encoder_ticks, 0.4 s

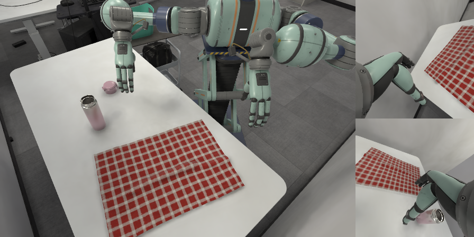R joints 106 113 -79 131 90 -78 20, 337 -471 239, 0 1 -100, 100 -1 0, 96, tips 15 -12 123, 21 106 124, 4 106 125, -13 107 122. L joints 98 9 -79 100 61 -100 85, 518 -70 244, 0 0 -100, -100 0 0, 96, tips 15 12 123, 21 -106 124, 4 -106 125, -13 -107 122. Torso joints 258. Camera 960 -335 740, -64 5 -77, 5 100 2
3258,3330,1147,3538,3072,1164,2274,96,15,-12,123,21,106,124,4,106,125,-13,107,122,3160,2154,1149,3187,2747,911,3020,96,15,12,123,21,-106,124,4,-106,125,-13,-107,122,258

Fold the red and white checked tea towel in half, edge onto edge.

3315,3308,1076,3565,3012,1149,2355,85,15,-2,124,21,95,125,4,96,125,-13,96,122,3148,2159,1139,3177,2733,950,2972,85,15,2,124,21,-95,125,4,-96,125,-12,-96,122,259
